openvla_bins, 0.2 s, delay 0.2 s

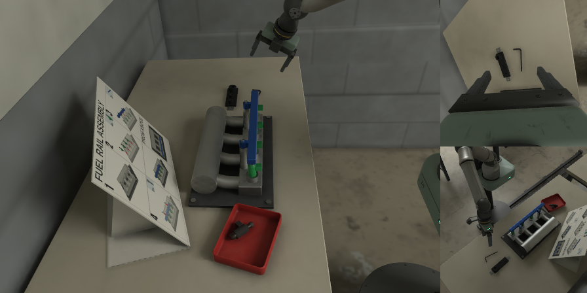R 159 -287 1235, -26 49 83, 88 47 0, 102. Camera 729, -8 -77 -63

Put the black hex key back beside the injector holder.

129 126 125 132 125 131 255
